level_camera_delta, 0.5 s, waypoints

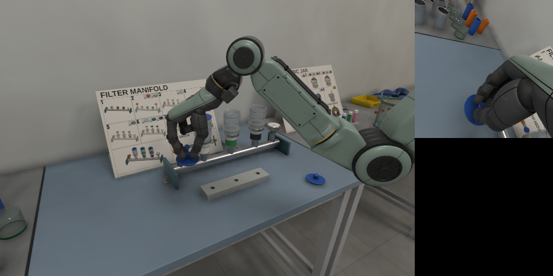R -49 287 519, -1 100 0, -96 -1 27, 6, tips 20 42 148, 30 66 150, 8 68 150, -13 51 67. Camera 473, 0 43 90, 100 0 0

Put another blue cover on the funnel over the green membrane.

R604446646500499498494t502514496i499493497m499493497r500499500
